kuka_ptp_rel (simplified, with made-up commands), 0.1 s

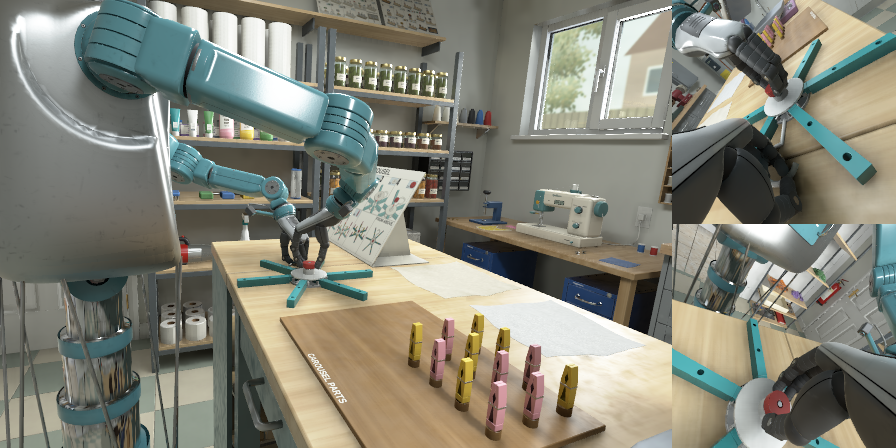R joints 74 29 -97 73 119 -66 -91, 430 -112 48, 0 0 -100, -53 85 0, 25, tips 16 27 124, 23 67 125, 6 67 125. L joints 53 19 -72 71 77 -51 -41, 469 16 -4, -1 0 -100, -18 98 0, 0, tips 18 -35 106, 19 -53 107, 6 -44 64. Torso joints 434. Base. Camera -95 -855 316, 62 76 -19, 78 -62 5

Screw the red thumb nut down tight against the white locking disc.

R: GRIP(10.2)
R: SET_thumb({thumb_x -1.3, thumb_y 0.0, thumb_z 0.1})
L: SET_middle({middle_x 0.0, middle_y -1.0, middle_z -1.2})
